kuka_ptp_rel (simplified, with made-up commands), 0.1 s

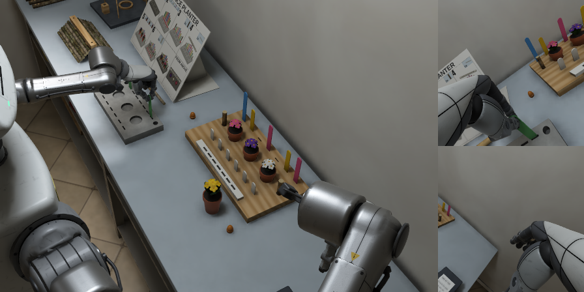R joints -1 101 23 105 -85 73 -160, 496 -458 515, 0 0 -100, 100 0 0, 104, tips 9 -10 133, 25 112 135, 7 113 135, -11 113 131. L joints 11 54 -20 99 40 -47 21, 638 467 123, 13 -2 -99, -99 11 -13, 0, tips 18 -44 133, 18 -56 135, 7 -48 68, -11 -46 60. Torso joints 891. Base. Camera -15 -723 1327, 43 53 -73, 79 -61 2

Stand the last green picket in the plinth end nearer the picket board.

R: PTP_REL {A1 0.02, A2 0.07, A3 -0.10, A4 -0.03, A5 0.05, A6 -0.09, A7 -0.01}
L: PTP_REL {A1 -0.25, A2 -0.34, A3 0.10, A4 -0.21, A5 -0.39, A6 0.52, A7 0.06}
